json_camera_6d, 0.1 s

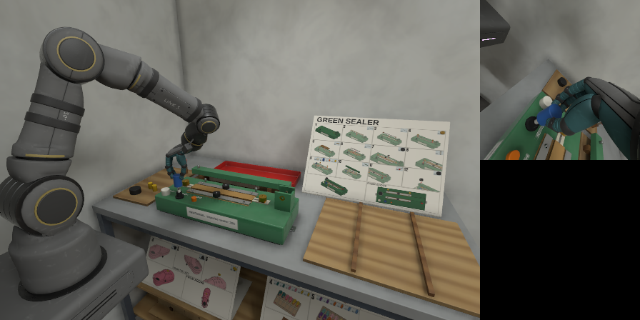R -195 48 758, -3 93 36, -89 -19 42, 18, tips 12 24 104, 20 55 106, 5 53 105. Base. Camera 437, -3 -94 -34
{"arm": {"position": [-0.195, 0.048, 0.758], "rotation": [-0.463, 0.305, -0.832, -0.886, -0.192, 0.423], "gripper": 0.018, "thumb": [0.012, 0.024, 0.104], "index": [0.020, 0.055, 0.106], "middle": [0.005, 0.053, 0.105]}, "base": [0.000, 0.000, 0.000]}

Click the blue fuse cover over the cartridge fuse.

{"arm": {"position": [-0.195, 0.055, 0.761], "rotation": [-0.464, 0.303, -0.833, -0.886, -0.192, 0.423], "gripper": 0.003, "thumb": [0.013, 0.038, 0.101], "index": [0.019, 0.047, 0.104], "middle": [0.005, 0.049, 0.103]}, "base": [0.000, 0.000, 0.001]}
